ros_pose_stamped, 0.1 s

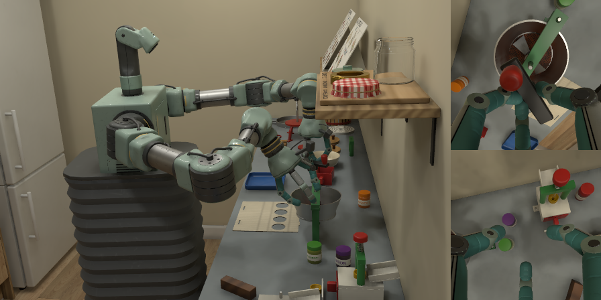R 529 -244 251, 55 -8 -83, -64 -67 -37, 60, tips 0 -38 147, 33 19 147, -33 19 147. L 577 22 252, 4 2 -100, -60 -80 -3, 13, tips 0 22 146, 6 -9 141, -6 -9 141. Base. Camera 403 -1548 800, -7 95 -30, 100 5 -6
right_pose: {position: {x: 0.5286, y: -0.2436, z: 0.2507}, orientation: {x: -0.871, y: 0.396, z: -0.279, w: 0.084}}
right_gripper: {position: 0.0604}
right_thumb: {thumb_x: 0.0000, thumb_y: -0.0381, thumb_z: 0.1467}
right_index: {index_x: 0.0331, index_y: 0.0191, index_z: 0.1467}
right_middle: {middle_x: -0.0331, middle_y: 0.0191, middle_z: 0.1467}
left_pose: {position: {x: 0.5767, y: 0.0216, z: 0.2524}, orientation: {x: -0.948, y: 0.317, z: -0.014, w: 0.013}}
left_gripper: {position: 0.0130}
left_thumb: {thumb_x: 0.0000, thumb_y: 0.0215, thumb_z: 0.1457}
left_index: {index_x: 0.0057, index_y: -0.0095, index_z: 0.1413}
left_middle: {middle_x: -0.0055, middle_y: -0.0095, middle_z: 0.1410}
base: {forward: 0.0000, left: 0.0000, turn_left: 0.000}

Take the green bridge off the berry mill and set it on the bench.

right_pose: {position: {x: 0.5372, y: -0.1883, z: 0.2433}, orientation: {x: -0.847, y: 0.477, z: -0.217, w: 0.088}}
right_gripper: {position: 0.0609}
right_thumb: {thumb_x: 0.0000, thumb_y: -0.0384, thumb_z: 0.1468}
right_index: {index_x: 0.0334, index_y: 0.0192, index_z: 0.1468}
right_middle: {middle_x: -0.0334, middle_y: 0.0192, middle_z: 0.1468}
left_pose: {position: {x: 0.5640, y: 0.0812, z: 0.2641}, orientation: {x: -0.946, y: 0.316, z: -0.058, w: 0.046}}
left_gripper: {position: 0.0197}
left_thumb: {thumb_x: 0.0000, thumb_y: -0.0115, thumb_z: 0.1247}
left_index: {index_x: -0.0186, index_y: 0.0109, index_z: 0.1175}
left_middle: {middle_x: 0.0181, middle_y: 0.0109, middle_z: 0.1182}
base: {forward: 0.0000, left: 0.0002, turn_left: 0.000}
